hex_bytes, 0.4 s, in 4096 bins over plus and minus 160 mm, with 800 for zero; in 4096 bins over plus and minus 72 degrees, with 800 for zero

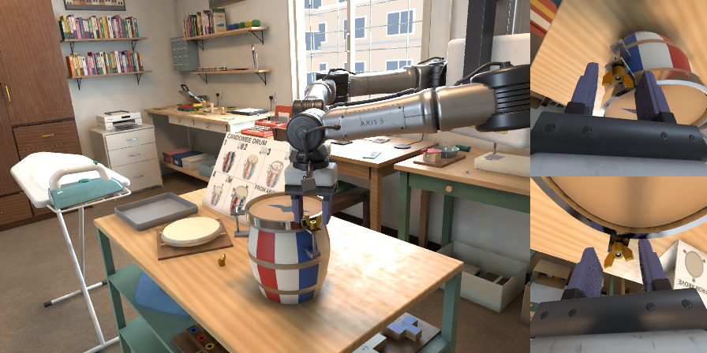R 96 309 941, 0 100 0, -97 0 24, 45. L 75 309 738, 0 100 0, -95 0 32, 46. Base. Camera 536, -2 29 96, 100 7 0

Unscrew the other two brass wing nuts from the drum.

7FF7FA804806802DA9F298038068027FA802DB9F0B800800800
